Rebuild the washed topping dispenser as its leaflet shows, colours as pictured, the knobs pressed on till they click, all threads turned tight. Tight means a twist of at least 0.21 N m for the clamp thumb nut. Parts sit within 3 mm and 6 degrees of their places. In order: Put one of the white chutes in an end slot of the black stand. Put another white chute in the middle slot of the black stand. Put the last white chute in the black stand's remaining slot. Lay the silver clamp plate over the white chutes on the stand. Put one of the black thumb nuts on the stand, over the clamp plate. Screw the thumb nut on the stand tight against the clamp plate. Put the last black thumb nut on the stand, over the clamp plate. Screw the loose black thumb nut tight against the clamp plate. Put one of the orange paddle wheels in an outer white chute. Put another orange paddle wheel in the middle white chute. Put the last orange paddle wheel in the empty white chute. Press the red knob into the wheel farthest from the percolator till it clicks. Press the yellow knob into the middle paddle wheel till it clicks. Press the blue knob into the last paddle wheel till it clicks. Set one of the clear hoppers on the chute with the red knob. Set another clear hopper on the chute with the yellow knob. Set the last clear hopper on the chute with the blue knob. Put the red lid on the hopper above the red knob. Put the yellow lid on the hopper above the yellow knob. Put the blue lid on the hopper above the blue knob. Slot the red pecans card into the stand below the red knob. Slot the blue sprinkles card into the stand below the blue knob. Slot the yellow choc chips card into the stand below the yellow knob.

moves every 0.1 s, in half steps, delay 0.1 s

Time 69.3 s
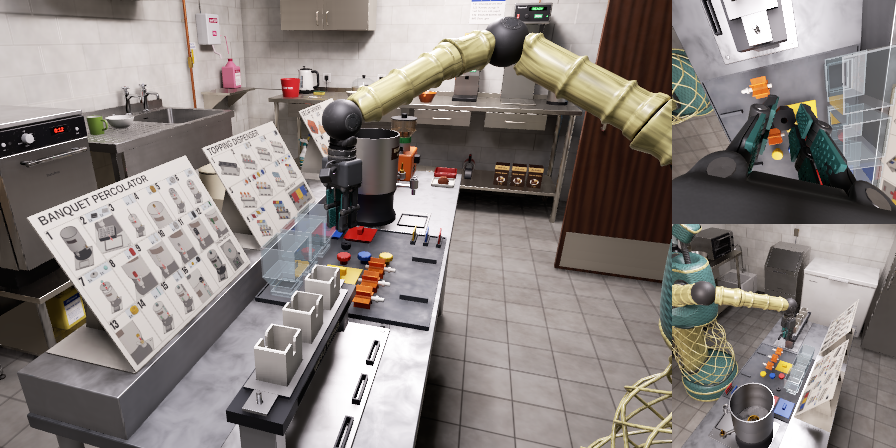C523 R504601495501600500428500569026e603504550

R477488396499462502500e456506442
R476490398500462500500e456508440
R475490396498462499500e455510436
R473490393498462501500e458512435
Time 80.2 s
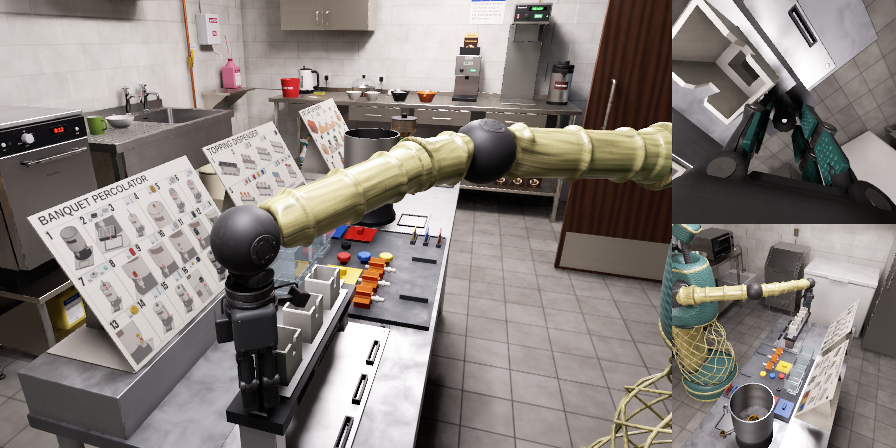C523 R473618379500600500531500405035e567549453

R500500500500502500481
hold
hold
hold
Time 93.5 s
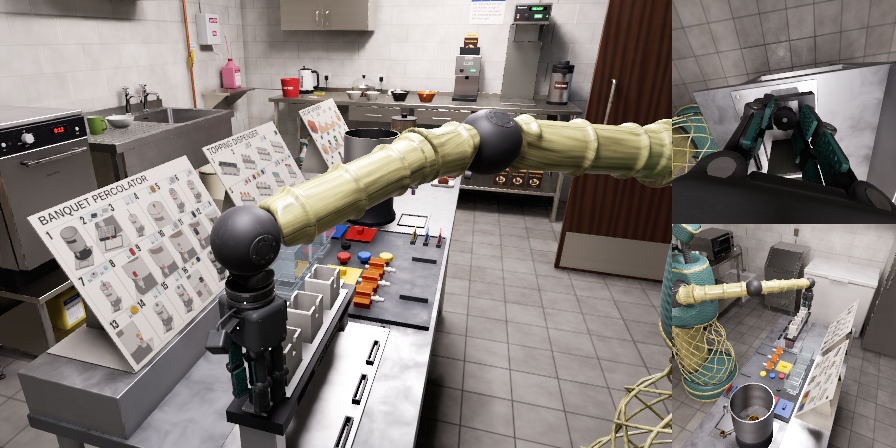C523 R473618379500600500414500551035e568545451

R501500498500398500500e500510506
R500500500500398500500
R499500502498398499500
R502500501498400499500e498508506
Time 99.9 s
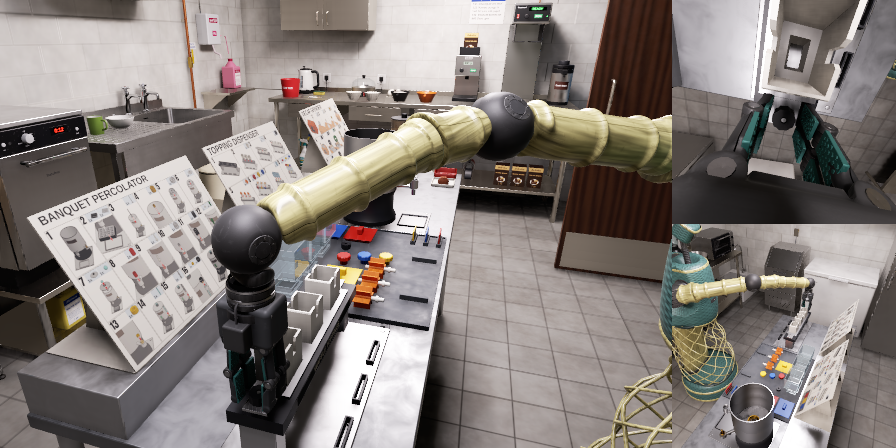C523 R473618379500600500593500463038e570537446

hold
R500486500
R500470500
R502450501
R503436505
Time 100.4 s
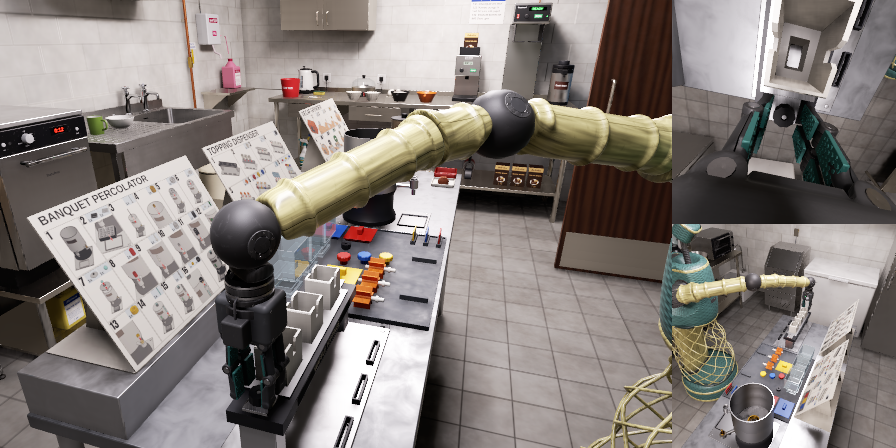C523 R473614379500600500593500463038e571534446

R504422516502498501500e505458518
R507416527502496501500
R513424545502492499500
R516438562504488499500
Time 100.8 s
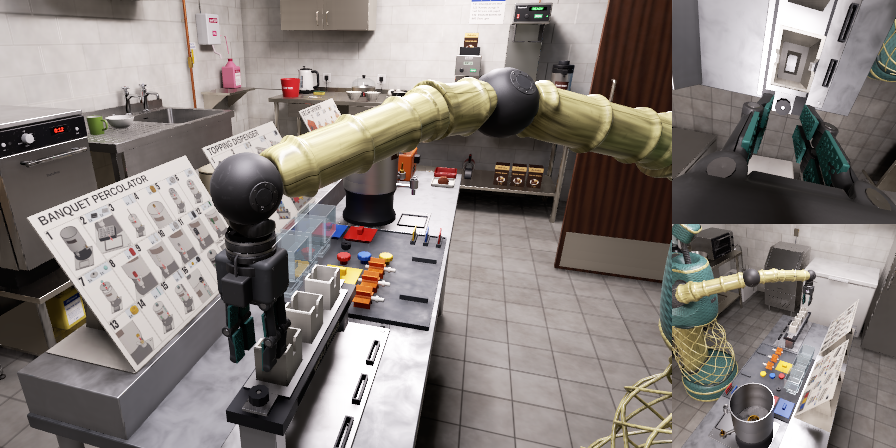C523 R474598383500600501594501465038e572522453

R520462578504484501500
R525478592504482501500e509442596
R528494601506482500500e510454598
R527506605506482500500e515460595
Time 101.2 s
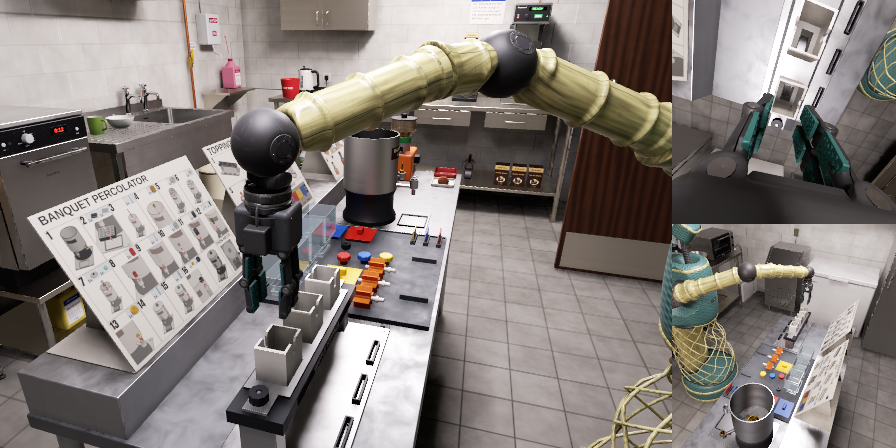C523 R479590401498600504597503477038e575509472

R529514605506480500500e518464592
R529512605506480500500e519468588
R529512605506480500500e522472585
R527512605506480500505e523476583
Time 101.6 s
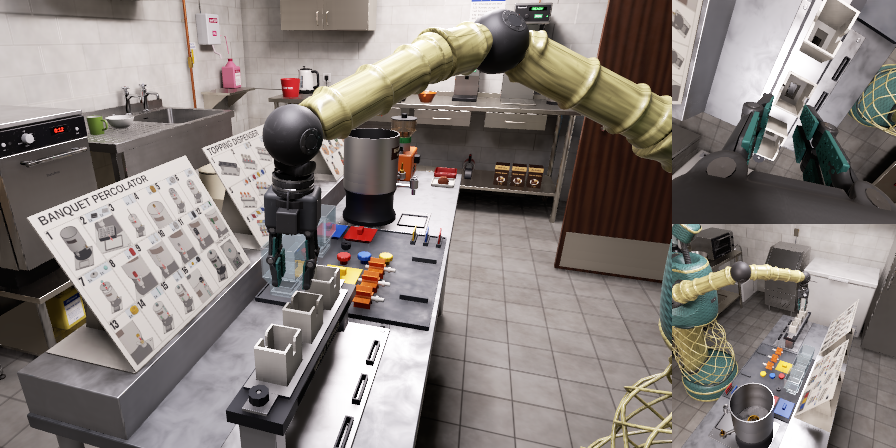C523 R485593424496600509600504491038e580501491

R528514603506480500500e525480582
R528514603506480500500e528482580
R527512605506482500500e530486579
R527512605506482500500e533486577
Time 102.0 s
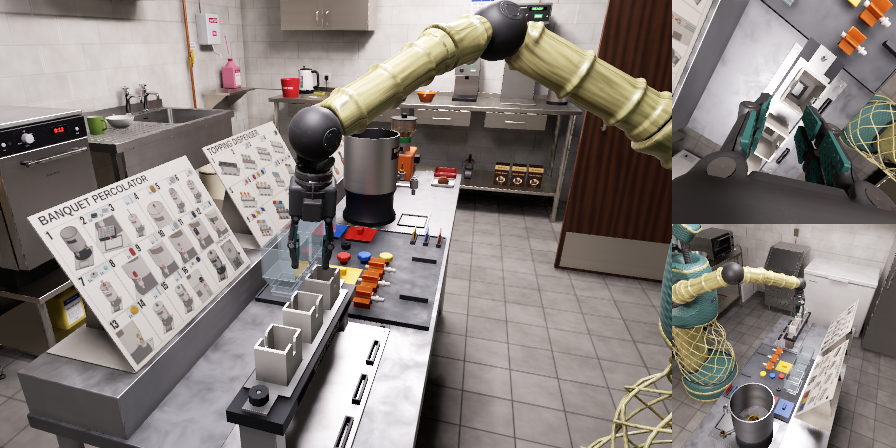C523 R491596446494599512600505507043e586497509

R529514605506480500500e535488576
R530512604506480502500e538490575
R528512603508480502500e538494573
R528514603508480500500e538496573
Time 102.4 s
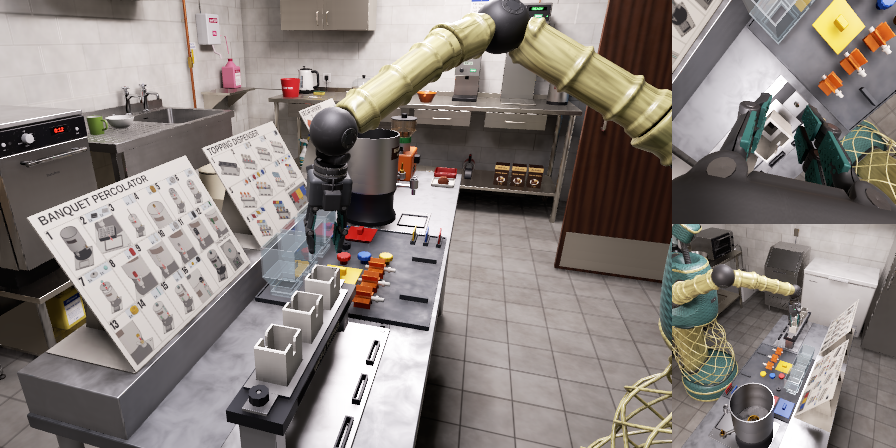C523 R497599469491598515597506522043e594495526

R528514603506480500500e541498571
R529514605506482500500e545498570
R529512605506482502500e546502568
R527512605508480502500e547502569
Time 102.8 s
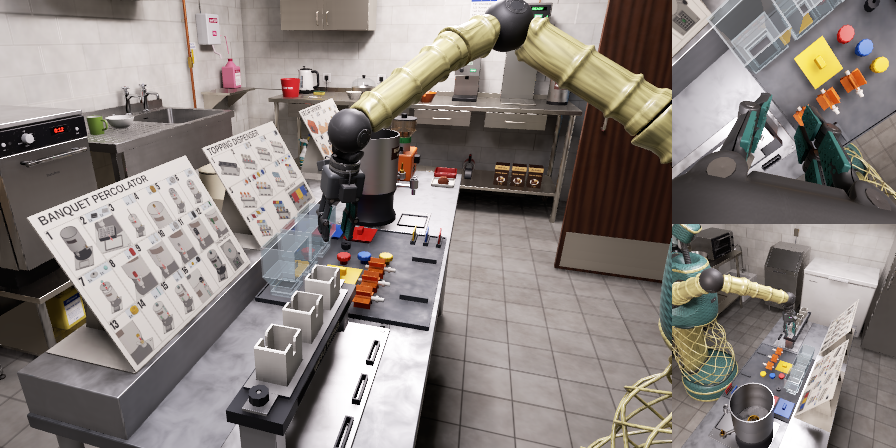C523 R502602489488598518594505534043e601495538

R528514603508480500500e548506567
R530514604506480500500e551508564
R529514605506480502500e553510564
R527512605508480502500e553512562
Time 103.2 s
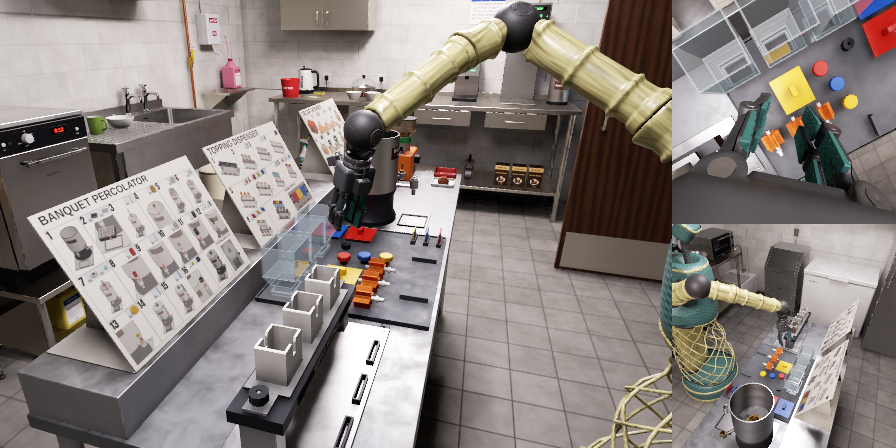C523 R508605512484597520587504548043e611496553

R528514603508480500500e554512558
R528518603506480500500e555518557
R524520600506482502500e552522554
R521530597506484502500e544526550
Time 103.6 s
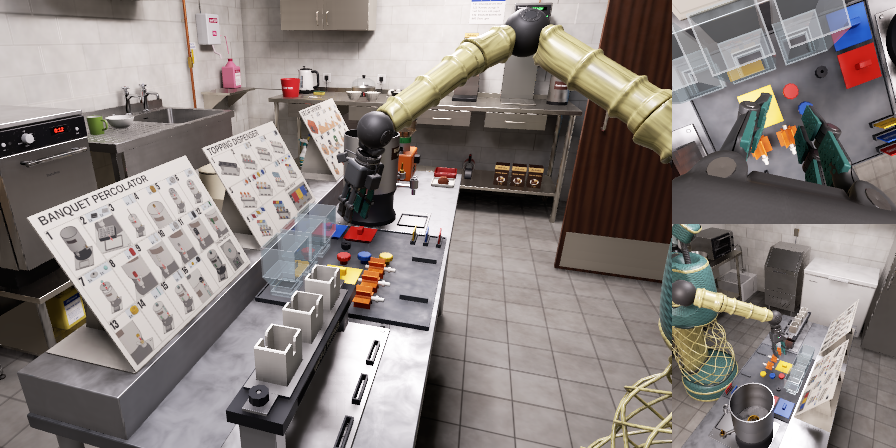C523 R514609537480595522578502563043e626501569

R513542589506486502500e532532542
R507556581506488502500e516536531
R499566566504490501500e504540524
R494568552504492501500e492540514
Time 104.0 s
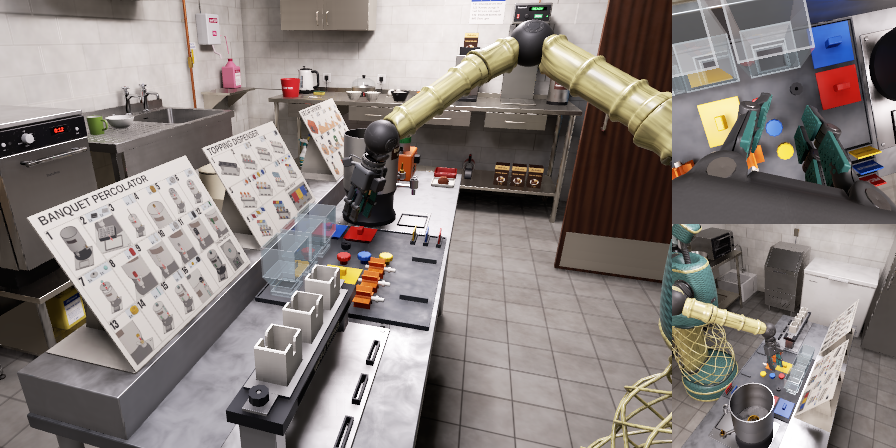C523 R517619556476594523571501570043e630508577

R490568537e481540507
R487558523
R488544513
R492532508
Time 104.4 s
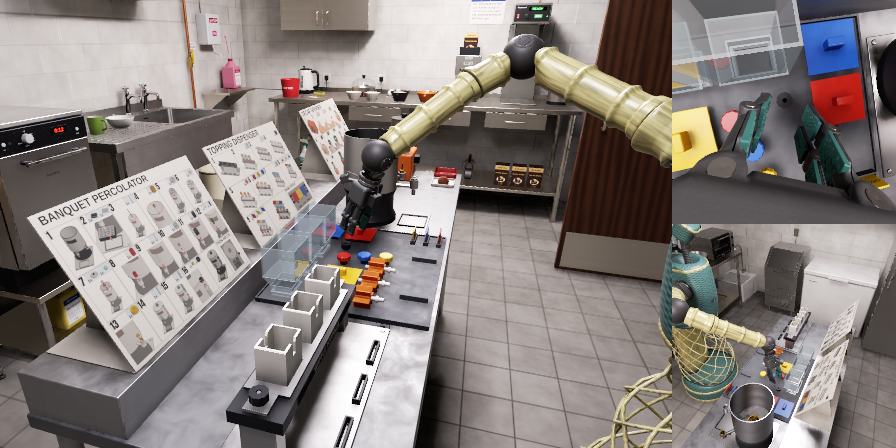C523 R515632563476594523569500572043e628514578

R495520503
R498510501
hold
hold
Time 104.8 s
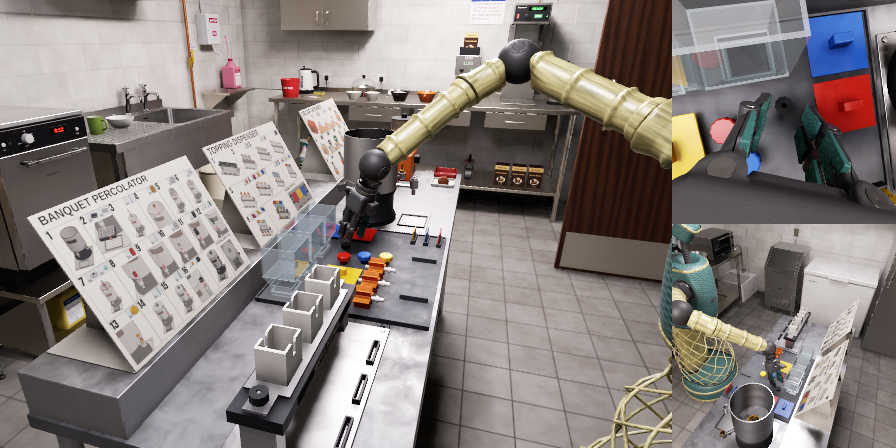C523 R513637565476594524569500572043e625517577

hold
hold
R500500500
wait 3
R495514503
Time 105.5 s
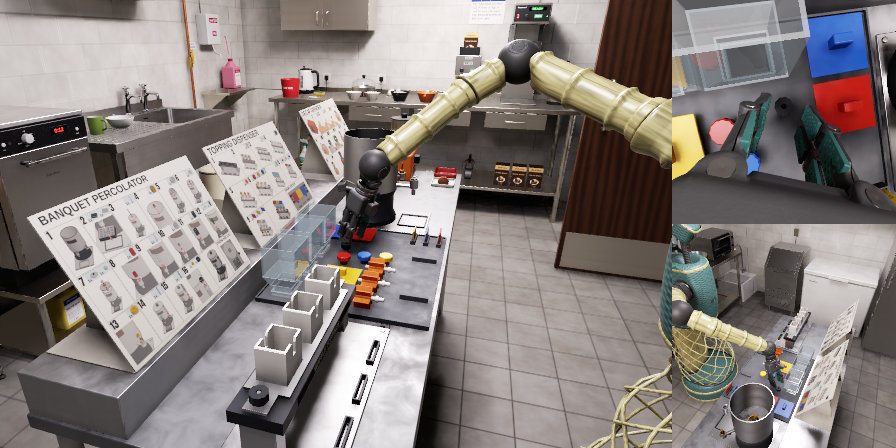C523 R513637565475594524569500572043e625517577

R492532508
R489540509e484528500
R492534508
R494522507
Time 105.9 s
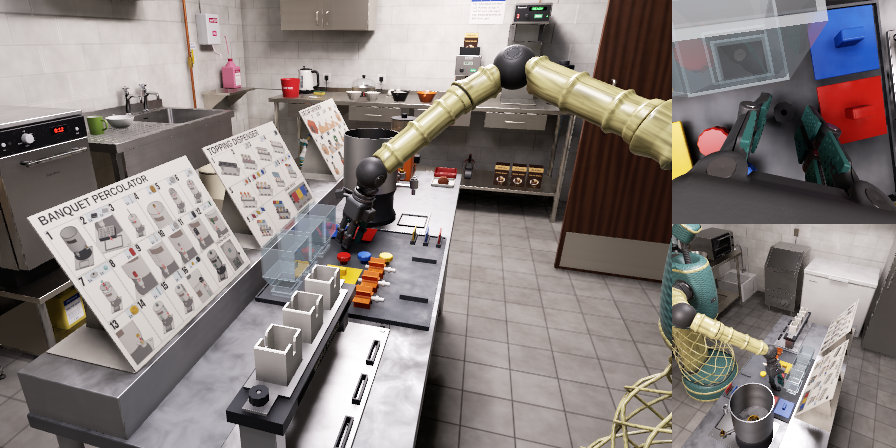C523 R511644567476594524569500572043e622522576

R496514501
hold
hold
hold
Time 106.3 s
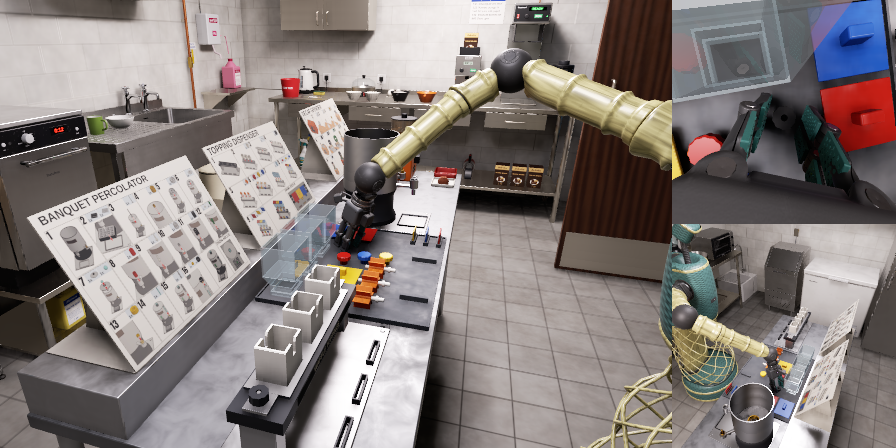C523 R510646567475594524569500572043e621523576

R500500500500500500473
hold
hold
hold
hold
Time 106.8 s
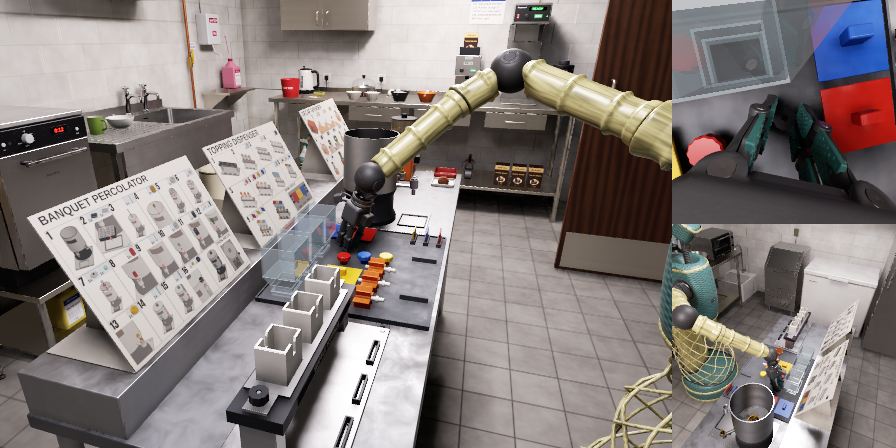C523 R510646567475594524569500572027e621523576

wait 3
R504488493500498500500
R506476485501496498500
R505464474501490498500
R503460466499484496500
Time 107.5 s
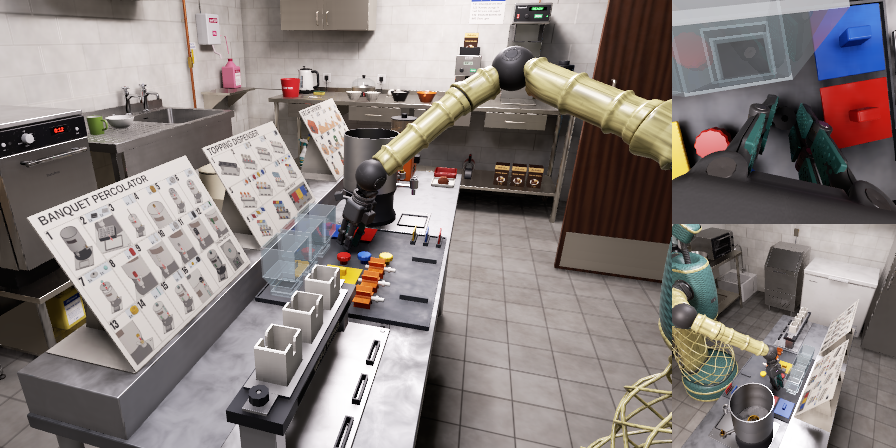C523 R511642564475594523566499575027e622520576

R501458457498478493500e512484501
R500456448498472493500e510486501
R499464444498468493500e504490499
R495470443498466491500e497492495
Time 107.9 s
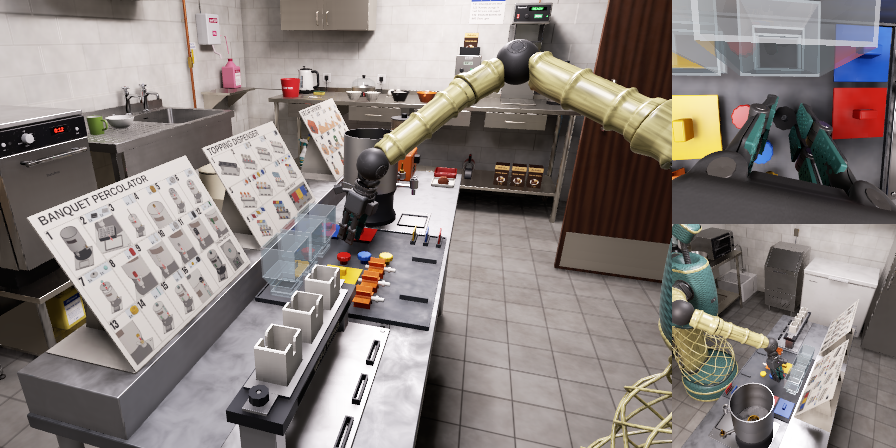C523 R511633554476596517550498587027e624516576

R493476442498464491500e491498494
R493480442498462491500e489500493
R493482442498464491500e488500491
R491480442498464493500e486502490
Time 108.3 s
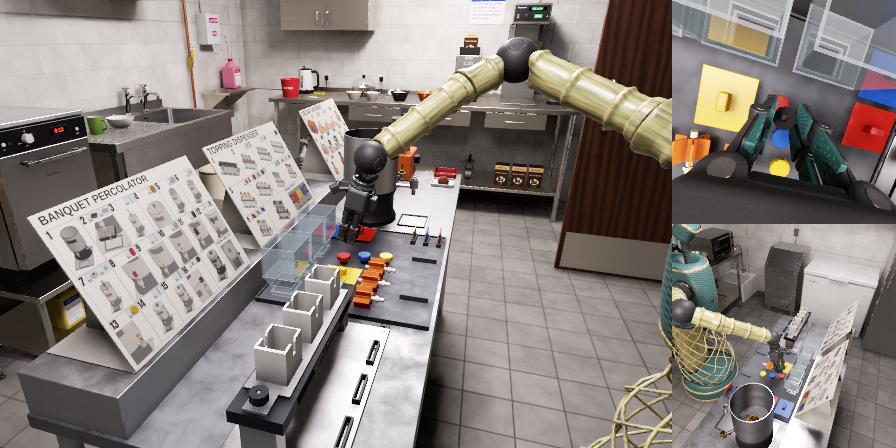C523 R510629542478597510525496597027e622516574

R491480442498464493500e488504492
R493478442497464495500
R493480444497462495500
R493480442497462497500
